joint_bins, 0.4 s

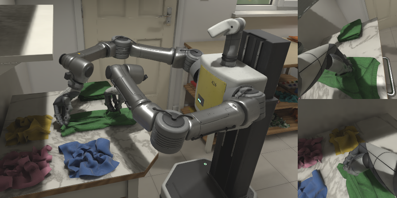R joints 91 43 -76 69 -92 64 -83, 761 -30 843, 0 64 -77, 74 -52 -43, 0, tips 18 47 133, 25 61 135, 6 61 135, -11 57 131. L joints 86 37 -61 99 -101 69 -153, 537 -84 841, -2 3 -100, -57 82 4, 0, tips 17 -43 136, 25 -56 136, 6 -55 135, -11 -51 132. Torso joints 476. Base. Camera 742 901 1457, -30 -82 -49, -95 31 5

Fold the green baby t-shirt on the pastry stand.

119 134 134 133 133 116 126 0 128 128 128 128 128 128 128 128 128 128 128 128 131 119 125 120 129 131 125 0 128 128 129 128 128 128 128 128 128 128 128 128 128 128 128 128
